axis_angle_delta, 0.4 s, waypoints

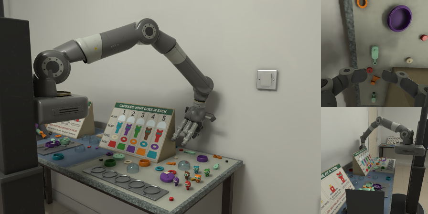R 691 -174 83, -3 21 -98, -100 -9 1, 26, tips 0 -26 158, 30 123 159, 0 24 160, -30 122 159. Base. Camera -376 -929 441, 73 67 -15, 67 -74 1

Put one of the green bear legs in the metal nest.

position: -0.2 -0.5 -7.1; rotation: -0.74 0.32 0.59 5.7; gripper: 2.7; thumb: 0.0 0.0 0.0; index: 0.0 0.2 -0.2; middle: 0.0 0.0 0.0; ring: 0.0 0.3 -0.3
base: 0.0 0.0 0.0
